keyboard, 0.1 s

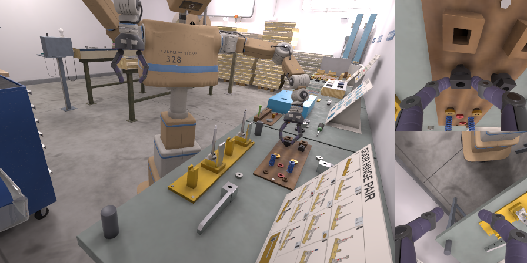R -226 164 765, 0 100 0, 97 0 25, 50, tips 0 -33 146, 0 33 147. L 494 454 942, -18 91 -38, 91 0 -42, 26, tips 0 21 146, 0 -22 147. Base. Camera 1311, 3 42 91, 100 -8 0

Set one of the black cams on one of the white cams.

L> x17 thumb 0 -6 -2 index 0 8 -3
